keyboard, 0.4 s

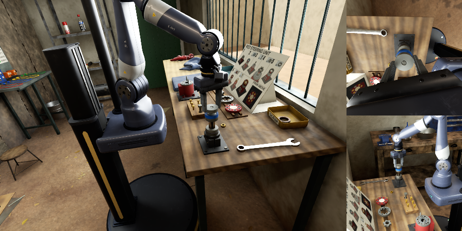R 103 316 608, 0 100 0, -92 0 -39, 48. Base. Camera 491, -6 48 87, 99 12 0

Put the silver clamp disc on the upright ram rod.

> f13 x11
